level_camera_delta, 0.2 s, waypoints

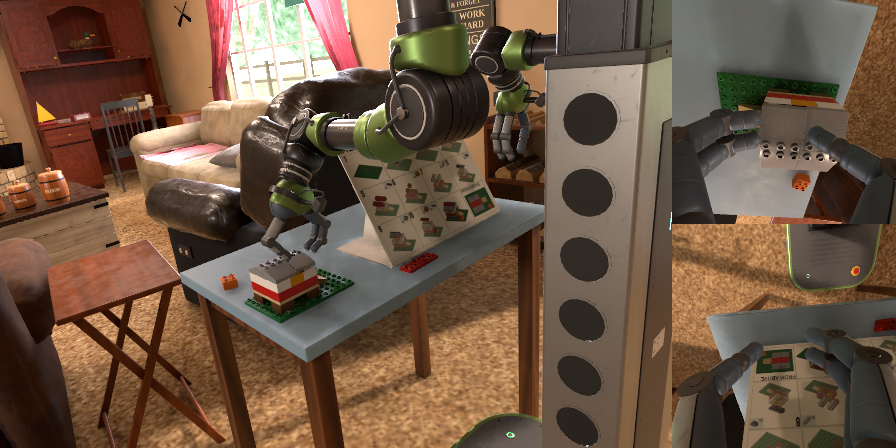R 378 265 1123, 0 100 0, -76 0 -65, 42, tips 0 -30 145, 12 30 146, -12 29 147. L -117 364 882, -1 100 -1, -74 -1 -67, 42, tips 0 30 129, 12 -29 130, -12 -29 131. Base. Camera 462, -4 33 94, 99 13 0

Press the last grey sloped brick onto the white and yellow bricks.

R500500500500500500501t500500500i500499501m500500500 L501500499501501499499t500500500i500500500m500500500 B500500500
